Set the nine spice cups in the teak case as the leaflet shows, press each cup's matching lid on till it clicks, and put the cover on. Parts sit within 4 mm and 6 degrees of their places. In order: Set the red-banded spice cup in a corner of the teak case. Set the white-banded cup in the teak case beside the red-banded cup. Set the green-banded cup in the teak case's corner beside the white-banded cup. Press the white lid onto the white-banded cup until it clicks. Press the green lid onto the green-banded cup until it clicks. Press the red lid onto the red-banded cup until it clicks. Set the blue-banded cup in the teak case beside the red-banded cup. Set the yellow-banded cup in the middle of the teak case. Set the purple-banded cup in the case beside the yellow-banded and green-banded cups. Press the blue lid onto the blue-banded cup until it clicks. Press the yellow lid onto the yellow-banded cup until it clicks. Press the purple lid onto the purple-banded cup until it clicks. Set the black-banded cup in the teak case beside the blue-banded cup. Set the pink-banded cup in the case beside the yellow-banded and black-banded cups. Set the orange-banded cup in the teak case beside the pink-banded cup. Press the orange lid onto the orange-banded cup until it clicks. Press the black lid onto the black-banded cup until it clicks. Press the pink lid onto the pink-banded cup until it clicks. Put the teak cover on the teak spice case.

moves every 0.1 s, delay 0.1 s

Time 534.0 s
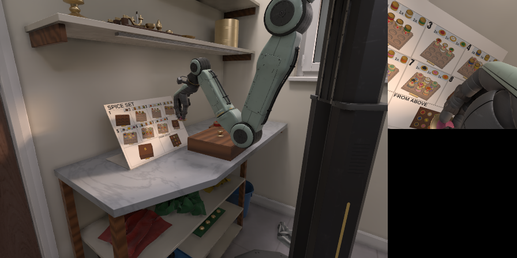C515 R486551506499600500446500584006t520541648i531565650m508568650r486552567e550558444

R544501547501512499500
R544501547501511499500
R544501547501510499500
R544500547501509499500
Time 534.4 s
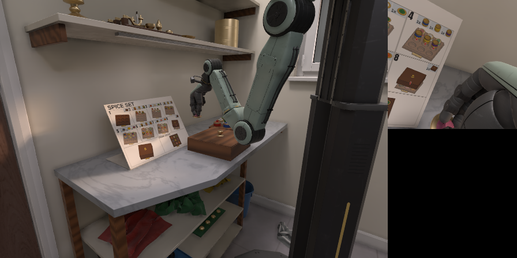C515 R505552526499600499461501592006t520541648i531565650m508568650r486552567e554557451

R544499547501509499500
R543499547501509499500
R543499547501508499500
R544498547501507499500
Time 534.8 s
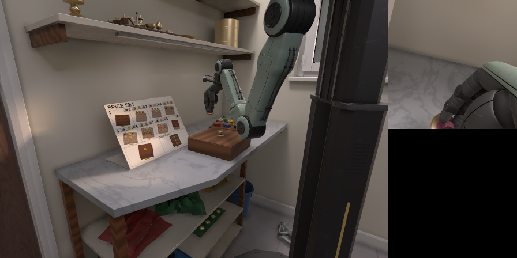C515 R524552546499600499473501596006t520541648i531565650m508568650r486552567e558554461

R544498547501506499500
R543498548501506500500
R543498548501506500500t500510497
R544499547501505499500
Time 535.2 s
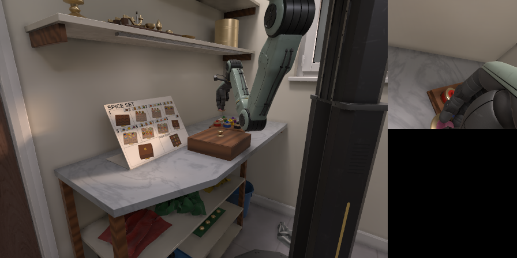C515 R543551566499600499482501598006t520541648i531565650m508568650r486552567e563549474

R543502547501505499500
R543506547501506500500
R543510546501506500500
R542517544502506499500
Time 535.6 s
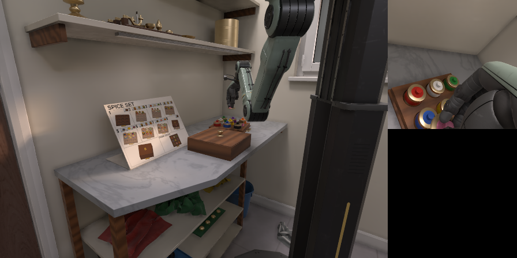C515 R562552587500600498490502599006t519541648i531565650m508568650r486552567e570542486

R538525541502506499500
R531535533502506500500
R522539524502505500500
R513536513502504499500
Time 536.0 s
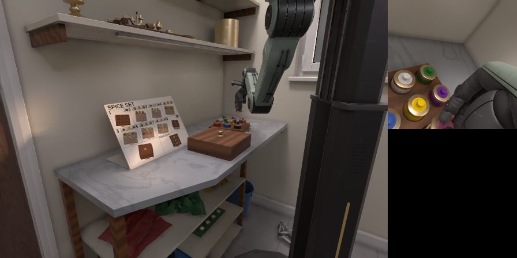C515 R578563604499600498498502600006t519541648i531564650m508568650r486552567e576535494

R505525505
R501513500
Rt500509497i499496498
Rt499507498i499498499m500495498
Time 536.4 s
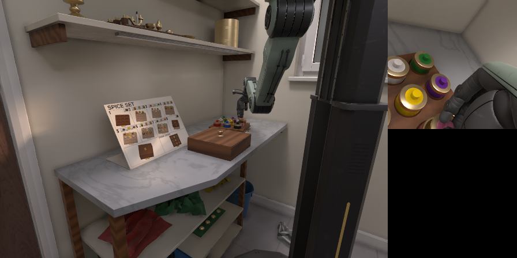C515 R581574607500600499502501600006t519541648i531564650m508568650r486552567e577535494

hold
R500501500
Rt500507498
R500503500501500501500
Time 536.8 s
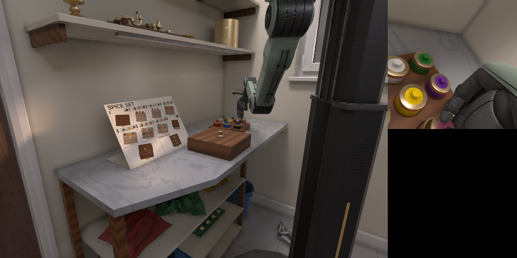C515 R581574607500600500502500600006t519541648i531565650m508568650r486552567e577536493

R500507500503500502500
R500510500502500502500
R499510500
R499509501
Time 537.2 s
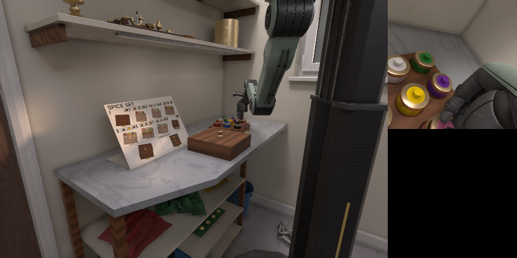C515 R581577608498600502502498600006t519541648i531565650m508568650r486552567e578537492

R500508501
R500506500
R500505499
R500507499t500508498
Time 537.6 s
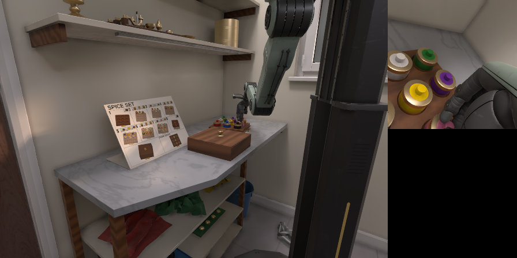C515 R581580608498600503502497600006t519541648i531565650m508567650r486552567e577537492

R500509500t500509497i499496499m500494497
R500510500500500500500t501510497
hold
hold
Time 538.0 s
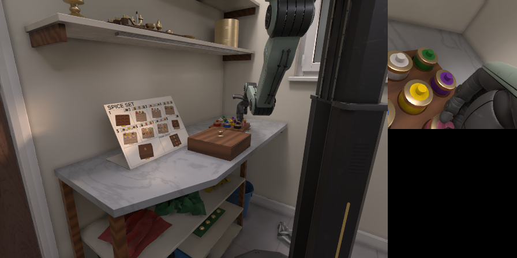C515 R581581608498600503502497600006t519541648i530564650m508567649r486552567e577537492

R500507500498500499500t500507498i500498499m500496498
R499504500496500498500t500502500i500499500m500499500
R499501501t500499500i500501500m500501500
R500497500499500499500
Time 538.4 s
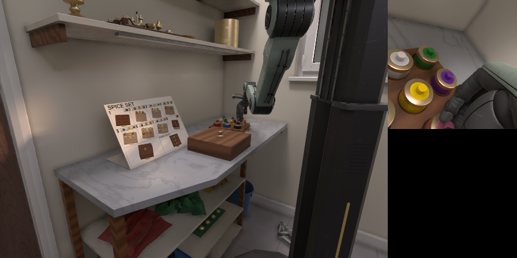C515 R581581608499600500502500600008t519540648i531565650m508567650r486552567e577536493

R500487499t500499500i500502500m500501500
R499478498t500499500m500501500
R494477489500501500500t500496500i500504500m500504500
R488482477500502500500t500493500i500510500m500509500r500498504
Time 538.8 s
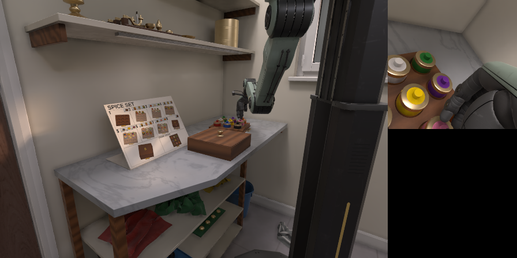C515 R581574607500600500502500600010t519538648i531566650m508569650r486552567e577535494

R482486465t500490500i500514500m500512500r500497508
R478486457499501500500t500489500i500515500m500512500r500497508
R476488451499502500500t500488500i500514500m500512500r500498507
R474489447499502500500t500491500i500510500m500509500r500499505
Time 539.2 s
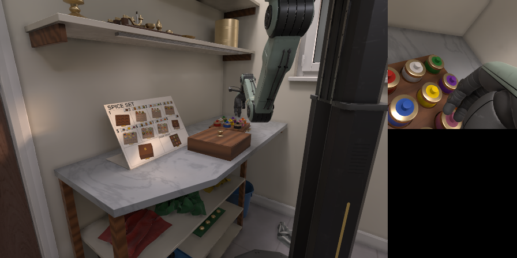C515 R572567591500600501505499600036t519527648i531582650m508582650r486549575e573543484

R472492445499502500500t500495500i500506500m500506500
R472494444498502500500t500499500
R472497444498502500500t500501500
R472499444498502500500
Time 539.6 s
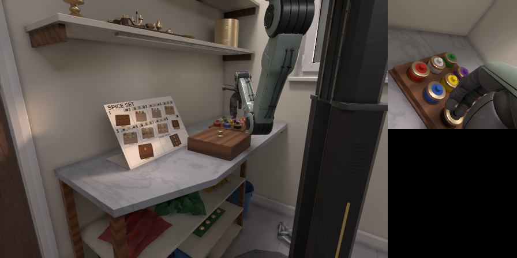C515 R559564565500600501509499600050t519521648i531590650m508590650r486548579e567555462

R472501443498502500500
R472501443498502500500
R472501443
R472500444498501501500
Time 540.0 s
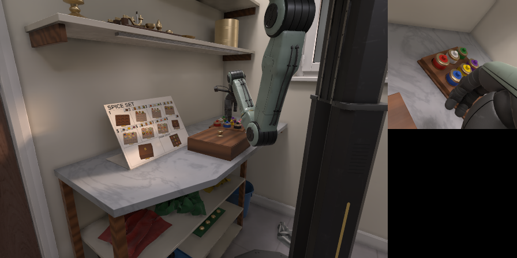C515 R548563543500600501511499599049t519522648i531590650m508590650r486548579e565559448

R473502446498502501500
R474504449498502500500
R480507459499502500500
R486511472
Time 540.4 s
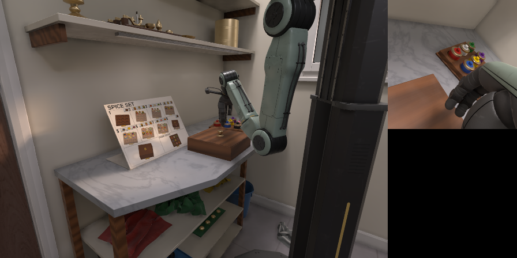C515 R536564520500600501514499599049t519522648i531590650m508590650r486548579e567561432

R493509486
R498504496
hold
hold
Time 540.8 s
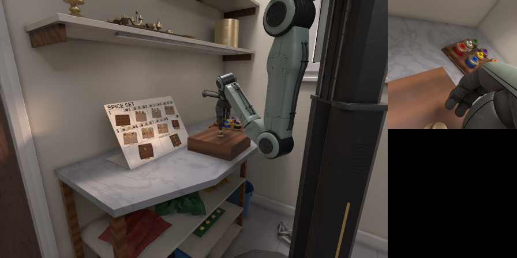C515 R534567515500600500515500599049t519522648i531590650m508590650r486548579e570561426

hold
hold
R499500499
hold
R499501500
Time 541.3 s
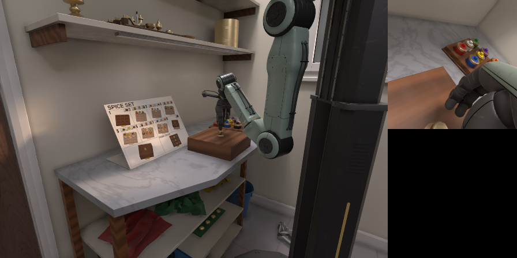C515 R533567515500600500515500599049t519522648i531590650m508590650r486548579e570561426

hold
hold
R500507499t500501500
R500515499t500504500i500496500m500496500
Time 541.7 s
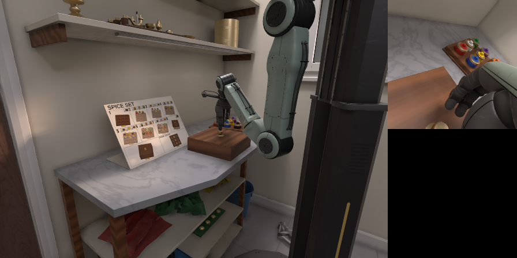C515 R533568515500600500515500599049t519522648i531590650m508590650r486548579e570561426

R500517500t500508500i500493500m500493500
R500515500t500510500i500490500m500490500
R500512500t500511500i500489500m500489500
R500508500t500510500i500489500m500489500
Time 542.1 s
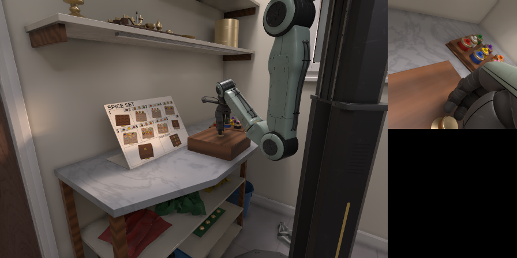C515 R533575515500600500515500599033t519530648i531582650m508582650r486548579e573561422

R500503500t500510500i500489500m500489500
Rt501503499i500500499m500499499
Rt502513495i499496497m500495496r500501497
Rt503524491i498492496m499491494r500500496
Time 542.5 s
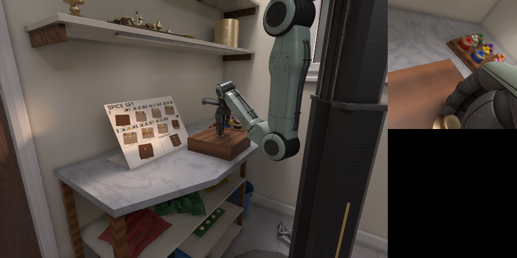C515 R533576515500600500515500599023t519534649i531576650m508576650r486548579e573561421

Rt503525491i498489496m499489495
R500498500t503525492i498487497m499487495r500500497
R500489500t502518495i498490498m500491497r500500497
R500478501r500500497
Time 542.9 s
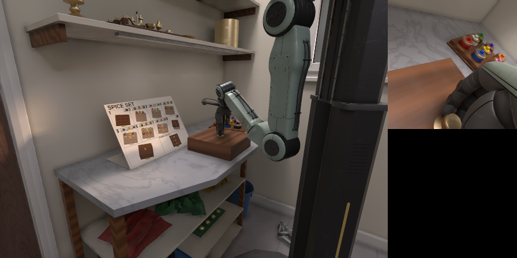C515 R533576514500600500515500599021t519536648i531576650m507576649r486549575e573561421

R500472503t502521494i498489497m500490496r500501497
R502472506500499500500t502523492i498487495m500488495r500501497
R506474518t502525492r500501497
R509478531499498500500r500501497
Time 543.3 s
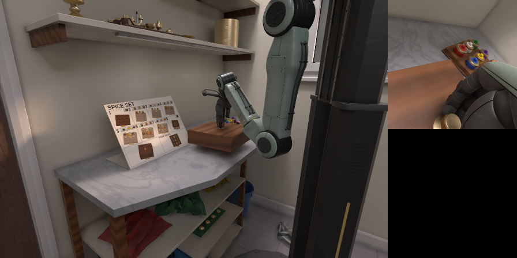C515 R534565517500600500514500599021t519536648i531575650m508576649r486549571e569561427

R512480542
R514481547500498500500
R515482549501498500500r500502499
R516484549501498499500
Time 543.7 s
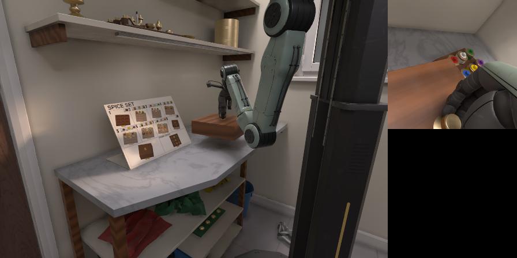C515 R539557535499600499511501599021t519536648i531575649m508576649r486550568e563559445

R516487550501498499500
R515490551501498500500
R515494551501498500500
R515496550502498500500
